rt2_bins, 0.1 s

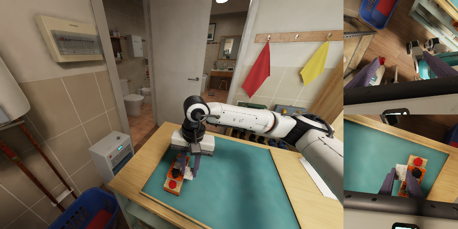R 394 -184 107, -1 0 -100, 57 82 -1, 31. L 232 293 324, 0 0 -100, 0 -100 0, 128. Base. Head -20 29. Camera 156 -31 500, 83 -29 -48, -34 -94 0

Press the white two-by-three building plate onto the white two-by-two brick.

0 141 131 127 128 128 123 220 128 128 128 128 128 128 0 128 128 128 128 128
